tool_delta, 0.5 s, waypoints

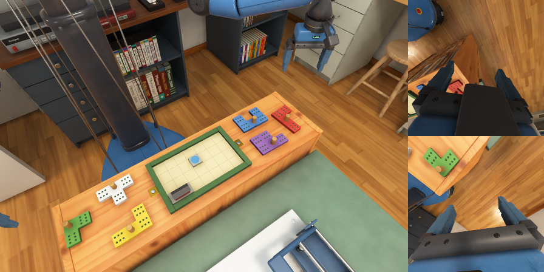R -416 450 69, 1 100 -1, -2 -1 -100, 94. L 282 449 580, 1 100 -1, 100 -1 -9, 94. Base. Camera 530, -4 81 58, 100 5 0

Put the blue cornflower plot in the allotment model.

R501499499500500500500 L501500500500500500500 B520483499
